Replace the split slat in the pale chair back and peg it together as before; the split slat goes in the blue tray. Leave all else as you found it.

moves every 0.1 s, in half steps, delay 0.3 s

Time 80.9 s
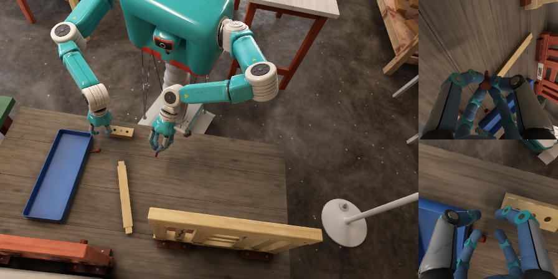C560 R424741387489599499574508434032t500477623i522500623m500523623r477500623e396690451 L483725361475582449537460416010t500511622i517500623m500488622r492500622e563651385

R489496498493536503500 Lt501487492m503523485
R489496498493536503500 Lt501487492m503523485
R491496499493536503500 Lt501487492m503523485
R491496499493536503500 Lt501487492i475500485m503523485
R489496498493536503500e499498502 Lt501487492m503523485
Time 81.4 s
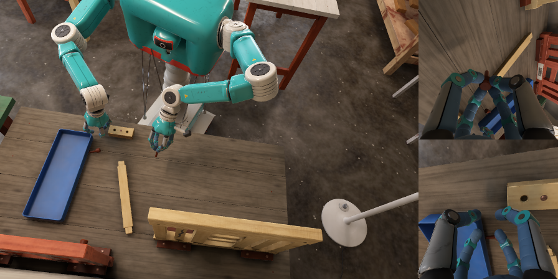C560 R421741386485599498547506412032t500477623i522500623m500523623r477500623e396690451 L483725361475582449537460416010t500511622i517500623m500488622r492500622e563651385

R489496498493536503500e499496502 Lt501487492m503523485
R489494498492536502500e497496501 Lt501487492m503523485
R489494498492536502500 Lt501487492m503523485
R488494499493536503500 Lt501487492m503523485
R488496499493536503500 Lt501487492m503523485
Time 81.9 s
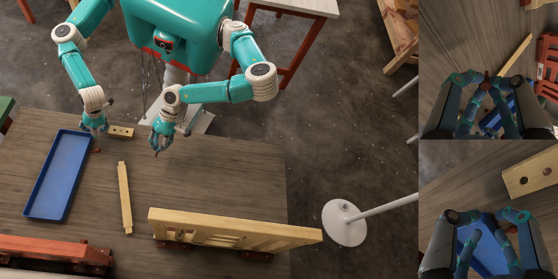C560 R419741385482598498514500401032t500477623i522500623m500523623r477500623e396690451 L483725361475582449537460416010t500511622i517500623m500488622r492500622e563650385

R489496498492536502500 Lt501487492m503523485
R489496498492536502500 Lt501487492m503523484
R489496498491536503500 Lt501487492m503523484
R491494499491536503500 Lt501486492m503523485
R491494499491536503500 Lt501486492m504523485
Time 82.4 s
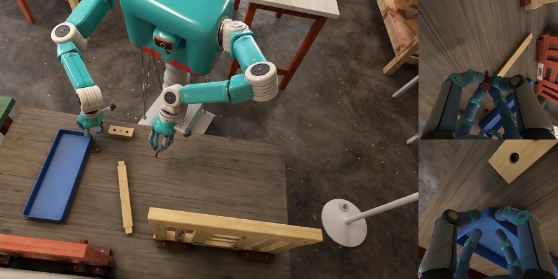C560 R415740384480598498481494402032t500477623i522500623m500523623r477500623e396691451 L483725361475582449537460416010t500511622i517500623m500488622r492500622e563650385

R489496498492534502500 Lt501487492m504523484
R489496498492534502500 Lt501486492m504523485
R491494499492530502500 Lt501486492m504523485
R494496501493522500500 Lt501486492m504523485
R496496502494512501500 Lt501486492m504523485
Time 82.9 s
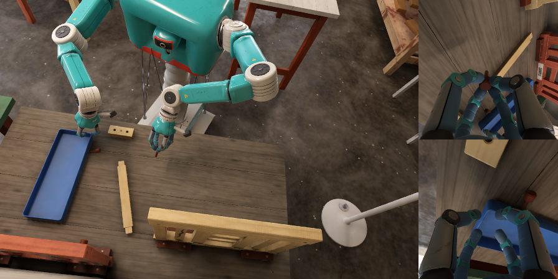C560 R412740383476597497450486415032t500477623i522500623m500523623r477500623e396692451 L483725361475582449537460416010t500511622i517500623m500488622r492500622e563650385

R497496501 Lt501486492m504523485
Lt501486492m504523485
R502496501500500500500 Lt501486492m504523485
Lt501486491m504523484
Lt501486491m504523484 B501500505
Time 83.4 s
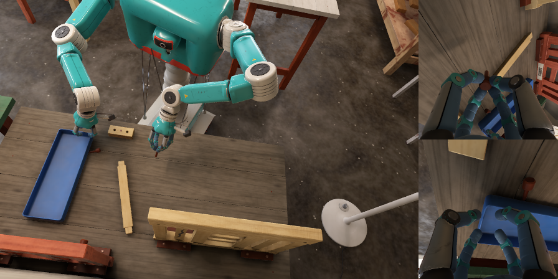C560 R411740383475597496441482421032t500477623i522500623m500523623r477500623e396692452 L483725361475582449537460416010t500511622i517500623m500488622r492500622e563650385

Lt501486492m504523485 B505500517
Lt501486492m504523484 B509500535
R503498499 L503498499t501486492m504523484 B511501545
R504498498 Lt501486491m504523484 B510503539
Lt501486491m504523484 B507504520
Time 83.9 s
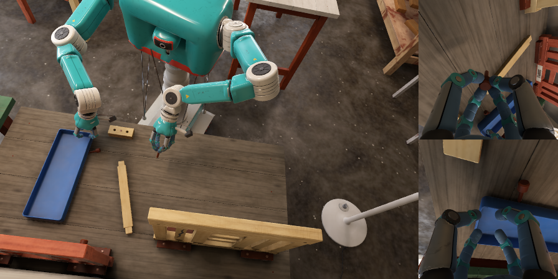C560 R415739378476597495445482419032t500477623i522500623m500523623r477500623e397692445 L488725359477582448541460418010t500511622i517500623m500488622r492500622e567650387

R496498502 L498496503t501486491m504523484
Lt501486492m504523484
Lt501486492m504523484
Lt501486492m504523484
Lt501486491m504523484r512500493
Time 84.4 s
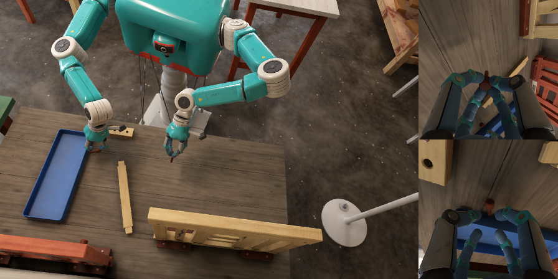C560 R423740370476597494451482415032t500477623i522500623m500523623r477500623e400692436 L497725356481582447547460421010t500511622i517500623m500488622r492500622e573650390

Lt501486491m504523484
Lt501486491m504523484
Lt501486492m504523484
Lt501486492m504523484
Lt501486492m504523484 B500500500
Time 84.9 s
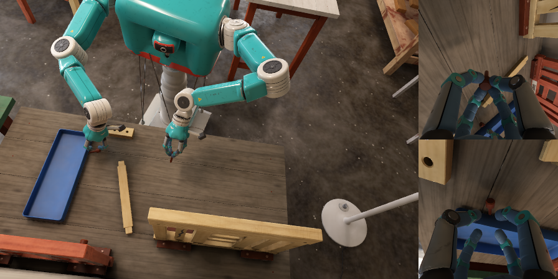C560 R423740369476597494451482415032t500477623i522500623m500523623r477500623e399692436 L496725356481582447547460421010t500511622i517500623m500488622r492500622e573650390

R502506501 Lt501486492m504523485
R501522498 Lt501486491m504523484
R501532498 Lt501486491m504523484
R503534499 Lt501486491m504523484
R503532499 Lt501486492m504523485
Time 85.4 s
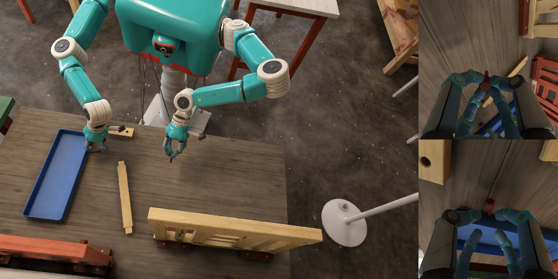C560 R422742369476597494451482415032t500477623i522500623m500523623r477500623e400693436 L496725356481583447547460421010t500511622i517500623m500488622r492500622e573650389

R500526500 Lt501486492m504523485
R500518500 Lt501486492m504523485
R502514501t500502500i499500500m500499500r502500500 Lt501486491m504523484
R501510503t500505500i495500500m500495500r505500500 Lt501486491m504523484
R501504503r505500500 Lt501486491m504523484
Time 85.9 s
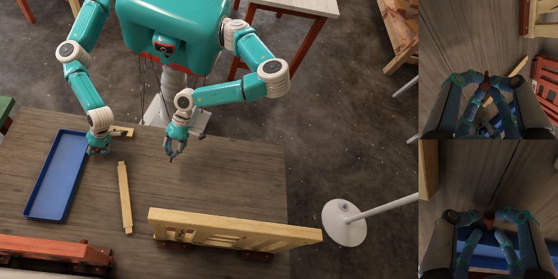C560 R423750369476597494451482415032t500477623i522500623m500523623r478500623e402697436 L496725356481582447547460421010t500511622i517500623m500488622r492500622e573650390

R502500501t500505500i495500500m500495500r506500500 Lt501486492m504523485
Rt500505500i495500500m500495500r506500500 Lt501486492m504523485
Rt500504500i495500500m500495500r506500500 Lt501486492m504523485
R499498502t500505500i497500500m500495500r501500499 Lt501486491m504523484
Rt500502499i496500498m500496498r505500497 Lt501486491m504523484
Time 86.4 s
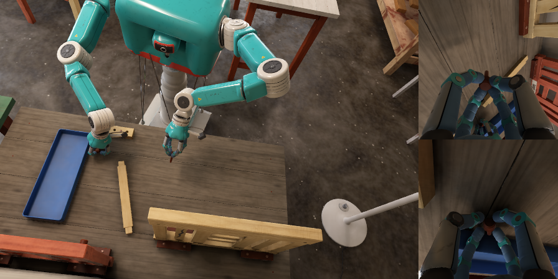C560 R423752369476597494451482415020t500484623i517500623m500518623r484500624e402698436 L496725356481582447547460421010t500511622i517500623m500488622r492500622e573650390

Rt500505497i491500495m500491495r511500495 Lt501486491m504523484
Rt500508495i486500492m500486492r515500492 Lt501486492m504523485
R503482502m500487493r514500493 Lt501486492m504523485
R511460502 Lt501486491m504523484
R517436504499502497500i487500494 Lt501486491m504523484
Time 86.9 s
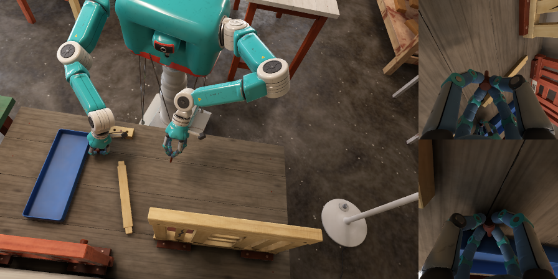C560 R423752369476597494451482415016t500486623i516500623m500516623r486500623e402698436 L496725356481583447547460421010t500511622i517500623m500488622r492500622e573650390

R517420507500504493500 Lt501486491m504523484
R512422511500508486500 Lt501486492m504523485
R505440518499510473500 Lt501486492m504523485
R499454519496512466500e449498519 Lt501486491m504523484
R496460521495512465500 Lt501486491m504523484
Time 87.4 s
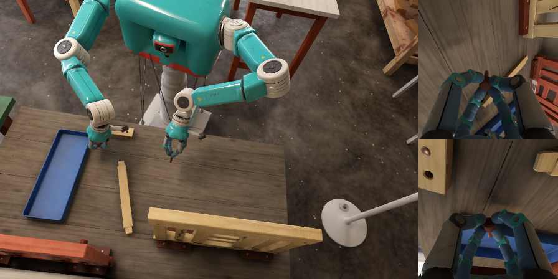C560 R426737370481598494447485416016t500486623i516500623m500515622r486500623e400692435 L496725356481582447547460421010t500511622i517500623m500488622r492500622e573650390

R498464521495512465500 Lt501486491m504523484
R497468519493512464500 Lt501486491m504523484
R498474518493512464500 Lt501486492m504523485
R498480521492512466500 Lt501486492m504523485
R498484521492512466500 Lt501486491m504523484
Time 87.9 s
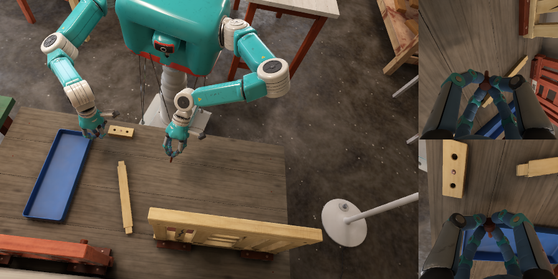C560 R426727375512599489436500423016t500486623i516500623m500515622r486500623e387695442 L496725356481582447547460421010t500511622i517500623m500488622r492500622e573650390

R498490521490512464500 Lt501486491m504523484
R501496520492514466500i486500493m501489494r512500494 Lt501486491m504523484
R504502519492514466500 Lt501486491m504523484
R505504521493514467500 Lt501486491m504523484
R507508522495516465500 Lt501486492m504523485
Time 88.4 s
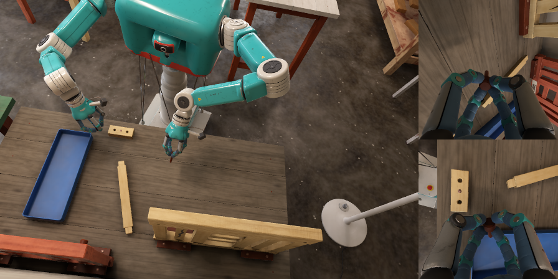C560 R427724380541589479430516431016t500486623i516500623m500515622r486500623e378705452 L496725356481583447547460421010t500511622i517500623m500488622r492500622e573650390

R510512521495516465500 Lt501486492m504523485
R512514522496516466500 Lt501486491m504523484
R514516522496516466500t500508496m501489495 Lt501486491m504523484
R514516522498516467500 Lt501486491m504523484
R514518522499516466500 Lt501486491m504523484
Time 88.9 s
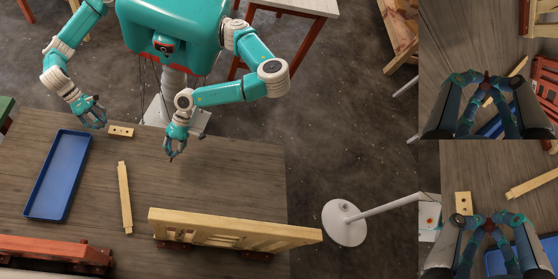C560 R429726385563570467428535440016t500486623i516500623m500515622r486500623e375720464 L496725356481583447547460421010t500511622i517500623m500488622r492500622e573650390

R516516523499516466500m501489495 Lt501486491m504523484
R516518523500518468500m501489495 Lt501486491m504523484
R514516522501518469500m501489495 Lt501486492m504523484
R510512517501514474500m502489495 Lt501486492m504523484
R507508514501510481500m502489495 Lt501486492m504523484
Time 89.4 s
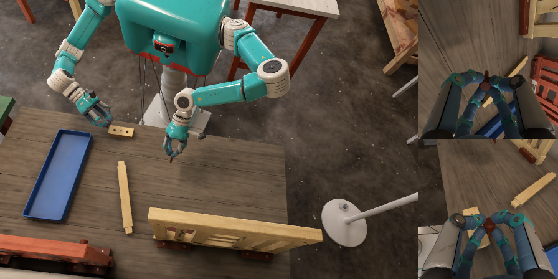C560 R433731390575548455434556450016t500486623i516500623m500516622r486500623e379735479 L496725356481583447547460421010t500511622i517500623m500488622r492500622e573650390

R504504508m502489495 Lt501486491m504523484
R502500504499502497500m502489495r511499495 Lt501486491m504523484
Rm502489495 Lt501486491m504523484
Rm502489495 Lt501486491m504523484
Rm502489495 Lt501486491m504523484
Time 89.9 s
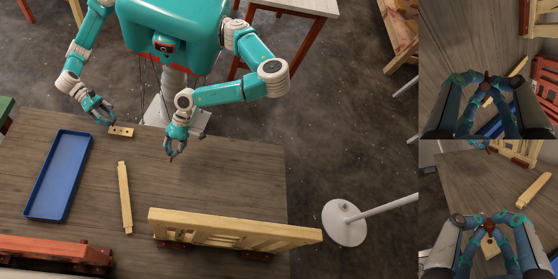C560 R435734392577537449439566456016t500486622i516500623m500516622r486500623e383741486 L496725356481582447547460421010t500511622i517500623m500488622r492500622e573650390

R500504500502500497500m502489495 Lt501486491m504523484
R500512500504500493500m502489495 Lt501486491m504523484
R500518500504500491500m502489495 Lt501486491m504523484
R500520500504500491500m502489495 Lt501486492m504523485
R502520501504500491500m502489495r511499495 Lt501486492m504523484
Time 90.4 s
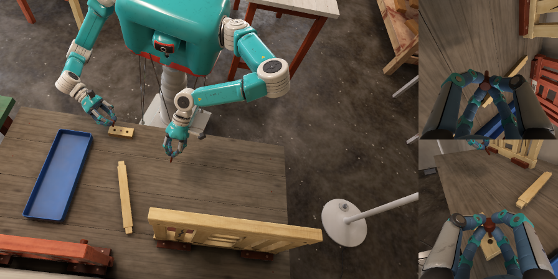C560 R435735392578536449441568457016t500486622i516500623m500516622r486500623e384742486 L496725356481582447547460421010t500511622i517500623m500488622r492500622e573650390

R502520501503500492500m502489495r511499495 Lt501486492m504523484
R500518500m502489495 Lt501486491m504523484
R499516502m502489495 Lt501486491m504523484
R501514503m502489495 Lt501486491m504523484
R502514501i485499492m502489495 Lt501486491m504523484
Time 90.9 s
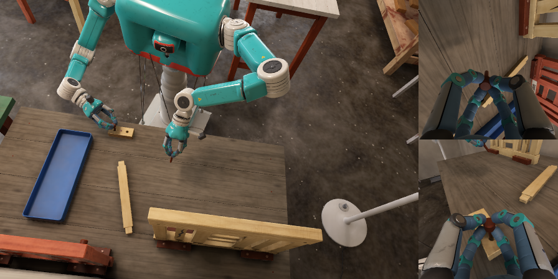C560 R435741392581532450446573459016t500486622i516500623m500516622r486500623e386744488 L496725356481582447547460421010t500511622i517500623m500488622r492500622e573650390

R502508501m502489495 Lt501486491m504523484
Ri486499493m502490495r511499495 Lt501486492m504523484r512500494
Ri486499493m502490495r511499495 Lt501486492m504523484
Rm502490495r511499495 Lt501486491m504523484
Ri487499494m502491496r510499496 Lt501486491m504523484
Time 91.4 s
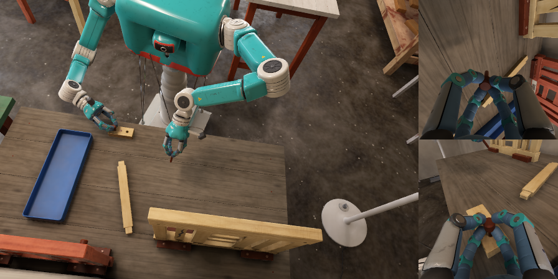C560 R435743392581532450446573459015t500486623i516500623m500515622r486500623e387745489 L496725356481582447547460421010t500511622i517500623m500488622r492500622e573650390

Rt500503498i494500497m501496498r505500498 Lt501486491i475501484m504523484
R502502501t500499500i501500500m500501500r499500500 Lt501486491i475501484m504523484
R502500501t500498500i502500500m500502500r498500500 Lt501486491i475501484m504523484
R501498503t500498500i502500500m500504500r497500500 Lt501486491m504523484
Rt500497500i503500500m500506501r496500500 Lt501486491m504523484
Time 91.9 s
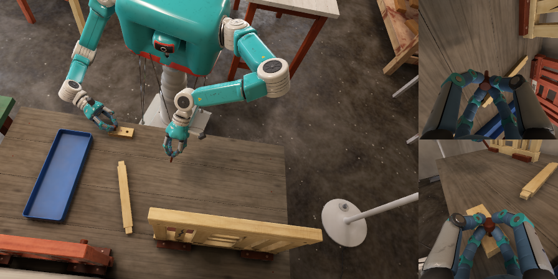C560 R435743392581532450445573458016t500485623i517500623m500515622r485500623e387745489 L496725356481582447547460421010t500511622i517500623m500488622r492500623e573650390

R501496503t500491500i508500500m500512501r491500500 Lt501486491m504523484
Ri507500500m500514501 Lt501486491m504523484
R500496500m500516501r494500500 Lt501486491m504523484
Rm500516502 Lt501486492i475501485m504523484
R499498502m500515502r498500500 Lt501486492i475501485m504523484
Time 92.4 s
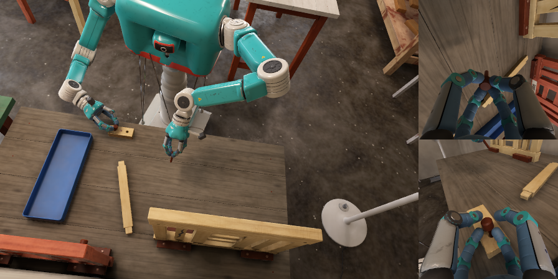C560 R435743392581532450446573459029t500476623i524500623m500518621r478500623e387745489 L496725356481582447547460421010t500511622i517500622m500488622r492500623e573650390

R493496507m500512502 Lt501486491m504523484
R479492513m500511502 Lt501486491m504523484
R468484519m500508502 L489498509503498499500t501487492i476501485m504522485r511501494
R463476523t500497500i503500500m500507501r497500500 L475500519508496498500t501488493i478501487m504520487r509500495
R457462529t500489500i511500500m500507500r489500500 L454502532515494496500t501488493i478501487m504520487
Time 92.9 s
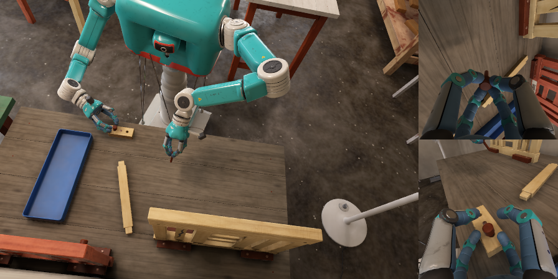C560 R433742393581532450446573459044t500474623i526500623m500532623r474500623e386744490 L496725356481582447547460421010t500511622i517500623m500488622r492500623e573650390

R447448532t500488500i512500500m500503499r488500500 L439506541521492495500t501489494i479501488m504520488
R441436538t500491500 L426508549525490495500t501491495i481501490m503517490r507500496
R440430539m500499500 L421508553528490495500t501490495i481501489m503517490
R442432536501500498500m500499500 L420508555528490495500t501490495i479501488m503517490
R446438534i501500500r499500500 L422508556526488493500t501490494i479501488m503517490e408510504
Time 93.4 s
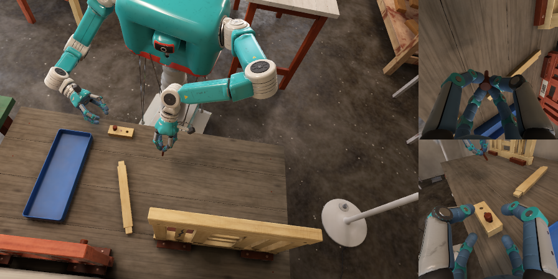C560 R420731401581532450446573459063t500463623i536500623m500540623r464500623e377740495 L483727365487590459551471419011t500511622i517500623m500487622r491500623e558651387

R455450528 L422510556527488492500t501490494i479501488m503517490
R469462520 L421508553528490495500t501490494i479501488m503517490
R485476512 L425510551527490496500t501490494i479501488m503517490
R495490504 L432508548523490494500t501490494i479501488m503517490
L444506540519492496500t501490494i479501488m503517490
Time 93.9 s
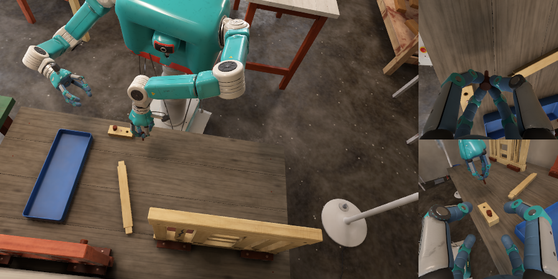C560 R408716409581532450446574459064t500462623i538500623m500539623r462500623e368734499 L462730381496599484558489419011t500512622i517500623m500487622r491500622e534656388

L459504528514494497500t501490494i479501488m503517490
L478502514t501490495i479501488m503517490
L493498507503500499500t501490495i479501488m503517490
Lt501490495i479501488m503517490
Lt501490494i479501488m503517490
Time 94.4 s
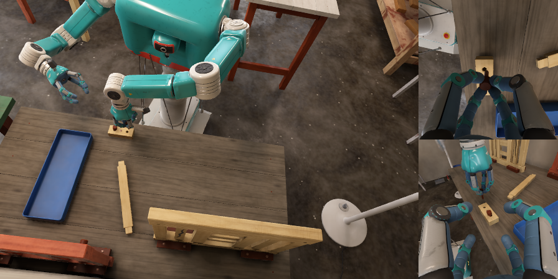C560 R407715409581532450446574459064t500462623i538500623m500539623r462500623e368734499 L449732390500600500563499422011t500512622i517500623m500487622r491500622e520662392

L500498500t501490494i479501488m503517490
L496510502t501490494i479501488m503517490e494502501
L493526503t501490494i479501488m503517490e492508504
L492534504502500501500t501490494i479501488m503517490
L492536504t501490494i479501488m503517490
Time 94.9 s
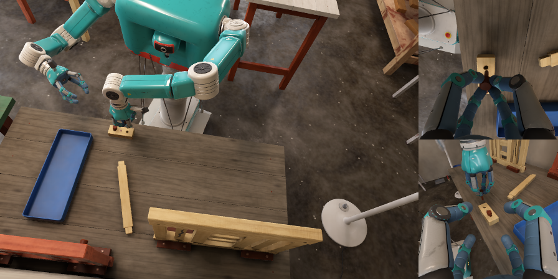C560 R407715409581532450446574459064t500462623i538500623m500539623r462500623e368734499 L448733390500600500562500422011t500512622i517500623m500487622r491500622e519663392

L496534502t501490494i479501488m503517490
L498530499t501490494i479501488m503517490r508501496
L500526500t501490494i479501488m503517490r508501496
L501522503t501490494i479501488m503517490r508501496
L501514503t501490495i479501489m503517490r508501496
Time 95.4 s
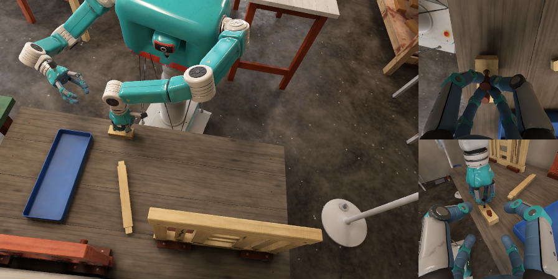C560 R407716409581532450446574459064t500462623i538500623m500539623r462500623e368733500 L447743390500600501562501422011t500512622i517500623m500487622r491500622e517668392

Lt501490495i480501489m503517490r508501496
Lt501489494i479501488m503517489r508501496
Lt501488493i477501487m503520488r510501495
Lt501488493i478501487m502519488r511501494
Lt500495497i489501495m501509495r505500497
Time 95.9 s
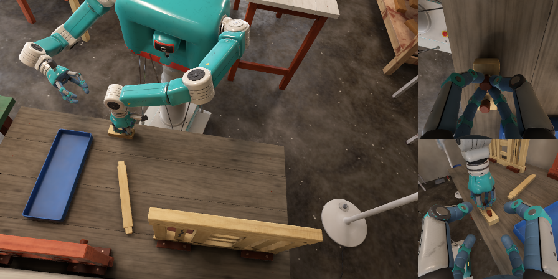C560 R407715409581532450446574459064t500462623i538500623m500539623r462500623e368733500 L447746391500600501562501422011t500512622i517500623m500487622r491500622e516671392

Lt500501500i501500500m500499500r499500500
Lt500502500i502500500m500498500r498500500
Lt500503500i502500500m500497500r497500500
Lt500504500i503500500m500497500r496500500
Lm500497500
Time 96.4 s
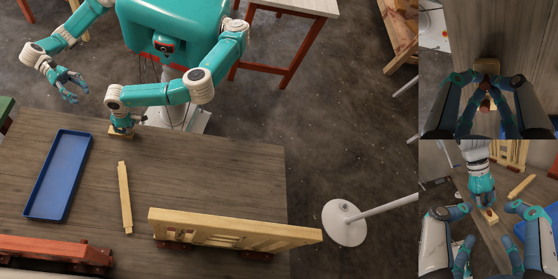C560 R407715409581532450446574459064t500462623i538500623m500539623r462500623e368733500 L447746391500600501562501422014t500513622i520500623m500486622r490500622e516671392

Lt500503500i501500500r493500500
Lt500503501i499500500m500498501r493500501
L502486501t500505501i501500500m500495501r492500501
L500470500i501500500
L500454500t500503500r496500500
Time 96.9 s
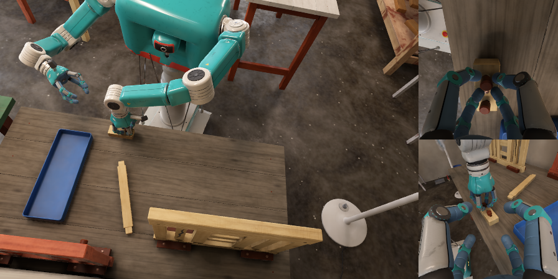C560 R407715409581532450446574459064t500462623i538500623m500539623r462500623e368733500 L447747391500600501562501422023t500518622i522500623m500482622r483500622e516671392

L501444503
Re498500499 L501446503e504466501
L501458503
L502474501
L502488501
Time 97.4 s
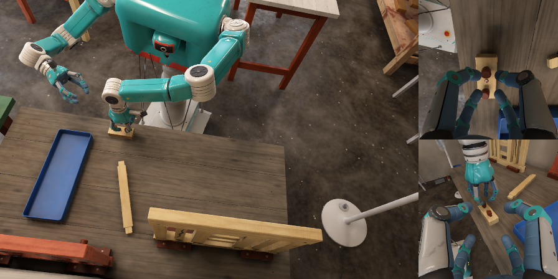C560 R407715409581532450446574459064t500462623i538500623m500539623r462500623e368733500 L447736391500600501562501422031t500522623i523500623m500478623r478500623e518664392

hold
L499498502
hold
hold
Re490490508
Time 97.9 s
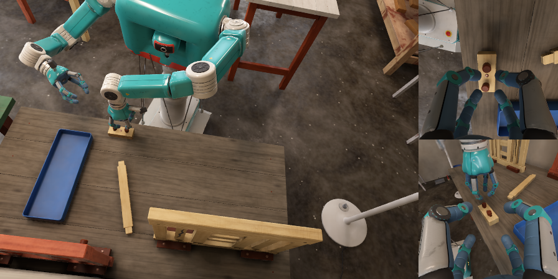C560 R407715409581532450446574459064t500462623i538500623m500539623r462500623e368733500 L447733390500600501562501422032t500522623i523500623m500478623r477500623e518663392

Re469470518
R501498503e456454523
Re454448522
Re458444520
R502498504e463444516
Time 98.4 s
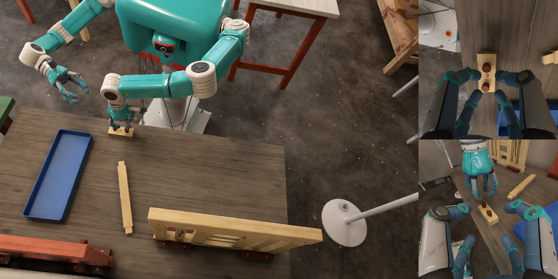C560 R407715409581532450446574459064t500462623i538500623m500539623r462500623e362728502 L447733390500600501562501422032t500522623i523500623m500478623r477500623e518663392

Re465442513
Re476456508
hold
hold
hold
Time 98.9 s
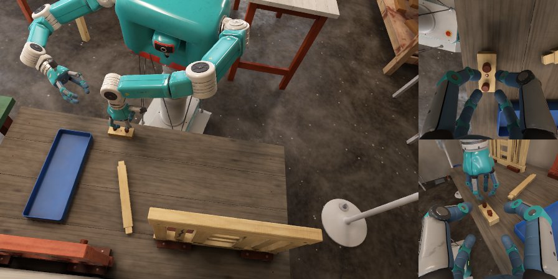C560 R407715409581532450446574459064t500462623i538500623m500539623r462500623e352713506 L447733390500600501562501422032t500522623i523500623m500478623r477500623e518663392

B501500501
B503500509
B507500521
B513501536
R501498498 L503498499 B517502548
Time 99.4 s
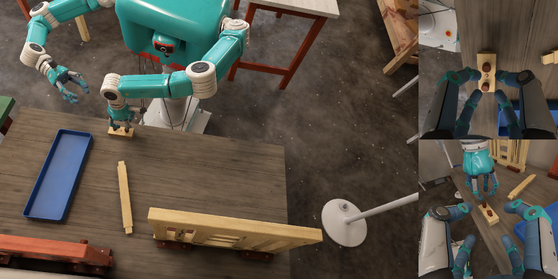C560 R407715408581532451446574459064t500462623i538500623m500539623r462500623e352713505 L447733390500600501563501422032t500522623i523500623m500478623r477500623e518663392

R501500496500498500500 B521503557
R501498498 L503498499 B524505562
B526507561
B527509558
B528512553
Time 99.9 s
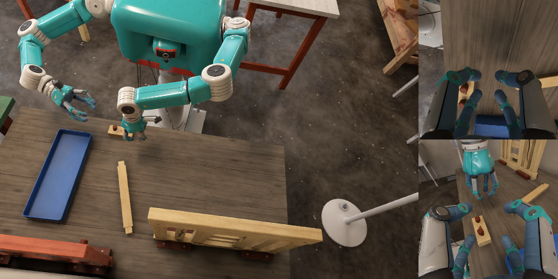C560 R424715383590531469456574448064t500462623i538500623m500539623r462500623e350713466 L467733374499600501578501437032t500522623i523500623m500478623r477500623e536663390

B528514550
B526516547
B523518540
L499496502 B520520530
B517522519
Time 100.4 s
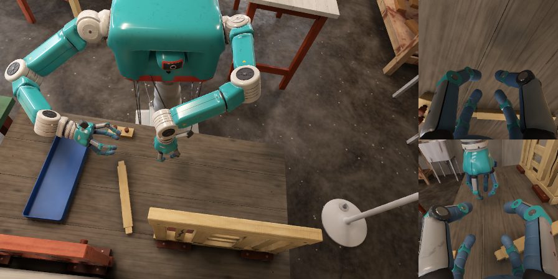C560 R452716354595532495472574438064t500462623i538500623m500539623r462500623e358713413 L496733357499600501592501461032t500522623i523500623m500478623r477500623e558663392

B513523506
L498496503 B509525493
R496496507
L498496503
hold
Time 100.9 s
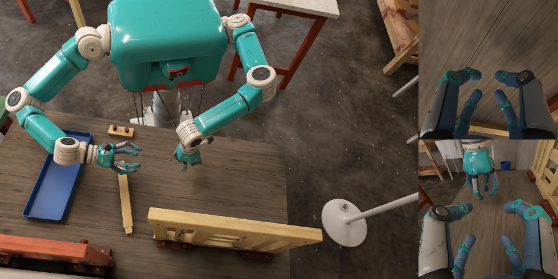C560 R466716344595532506480574436064t500462623i538500623m500539623r462500623e366713392 L509733351499600501596501472032t500522623i523500623m500478623r477500623e567663394

hold
R504498501493496503500 L507490490494504501500t500505500i504500500m500495500r496500500 B500500500
R510498499485494504500 L514482478486506503500t500513500i513500500m500487500r487500500
R517496504477490506500 L527470467478510504500t500520500i521500500m500479500r480500500
R520500499472488510500 L533468455473514504500t500525500i526500500m500475500r475500500
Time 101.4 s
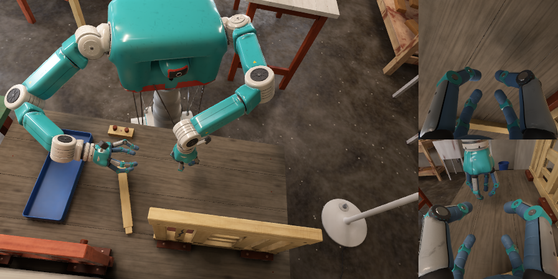C560 R464716345594532505478572434064t500462623i538500623m500539623r462500623e365713394 L508732351499600499595501469033t500523623i523500623m500477623r477500623e566662393

R522502496469486513500 L539468449470514502500t500526500i528500500m500473500r472500500
R520500499468486512500 L538462451467514502500t500523500i524500500m500475500r475500500
R523502498466484511500 L538456454467514502500m500484499
R522504496468484512500 L538458454468514500500i508500499m500492499e535476516
R522504493468484512500 L538458454468514498500
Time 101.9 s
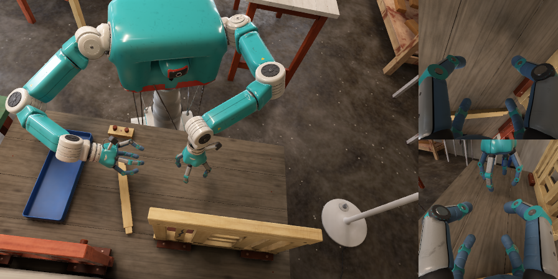C560 R469716344590542506482551416064t500462623i538500623m500539623r462500623e369711388 L517724338495597474591494459103t500559624i558500624m500443624r442500624e576658396

R521502495468484512500 L537454455466514497500
R521502495468484512500 L535454458466512497500
R520504492469484513500 L537454460466512497500
R520502492468484515500 L536452461466512497500
R520502492468484515500 L536452464466510494500
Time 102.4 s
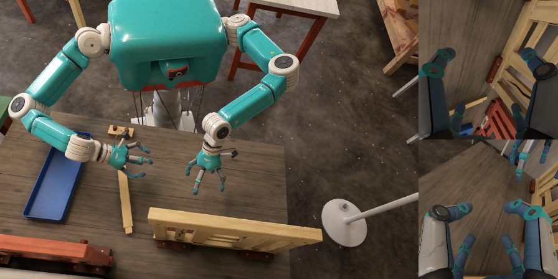C560 R475719342584554505491522403064t500462623i538500623m500539623r462500623e374709382 L527713324491585447585479452117t500565623i565500623m500435623r435500624e585653400

R520502492469484513500 L534452467466508494500
R518504491469484513500 L533450469466508494500
R518504491469484513500 L533450469466508494500
R518502488468484515500 L533450472466506494500
R518502488470484516500 L534452475466504494500
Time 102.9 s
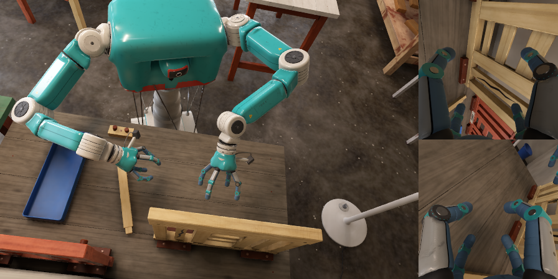C560 R480721339576565500505493400064t500462623i538500623m500539623r462500623e380706376 L537700313489564424579460454117t500566623i566500623m500435623r435500623e593651404

R519502489470484516500 L534452475464504493500
R518502488470484516500 L536454476464504493500
R518502488472482517500 L536454478464504493500
R518504488472482517500 L538460480464502493500
R516502487472484517500 L538464482466500494500
